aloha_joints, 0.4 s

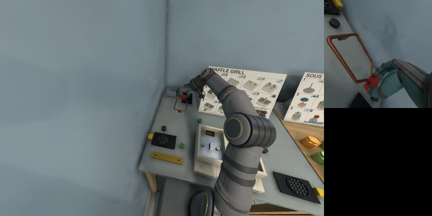R joints 10 32 25 69 23 57 -92, 586 160 118, 33 -2 -94, 6 100 0, 31, tips 13 16 104, 20 60 105, 5 60 105. Torso joints 448. Base. Camera 19 176 563, 69 15 -71, 21 -98 0
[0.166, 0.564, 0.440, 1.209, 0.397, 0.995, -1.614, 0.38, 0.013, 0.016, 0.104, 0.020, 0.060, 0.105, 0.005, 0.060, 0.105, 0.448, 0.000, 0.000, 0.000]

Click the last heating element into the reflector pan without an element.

[0.272, 0.477, 0.444, 1.250, 0.441, 1.096, -1.654, 0.20, 0.014, 0.033, 0.101, 0.019, 0.050, 0.103, 0.005, 0.053, 0.103, 0.448, 0.000, 0.000, 0.000]
